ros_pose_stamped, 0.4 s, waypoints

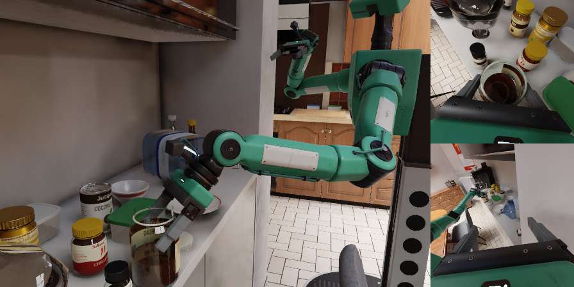R 413 -1 1370, 37 85 -38, 91 -42 -6, 110. L 523 932 1016, 49 50 -71, 71 -70 0, 91. Camera 234 1436 1316, 31 -92 -22, -95 -32 0
right_pose: {position: {x: 0.4129, y: -0.0008, z: 1.3700}, orientation: {x: -0.709, y: -0.435, z: -0.455, w: 0.318}}
right_gripper: {position: 0.1100}
left_pose: {position: {x: 0.5234, y: 0.9322, z: 1.0156}, orientation: {x: -0.854, y: -0.357, z: -0.348, w: 0.148}}
left_gripper: {position: 0.0912}

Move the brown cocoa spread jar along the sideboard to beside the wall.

right_pose: {position: {x: 0.4134, y: 0.0001, z: 1.3699}, orientation: {x: -0.709, y: -0.435, z: -0.455, w: 0.318}}
left_pose: {position: {x: 0.5192, y: 0.9254, z: 1.0373}, orientation: {x: -0.859, y: -0.349, z: -0.347, w: 0.139}}
left_gripper: {position: 0.0700}
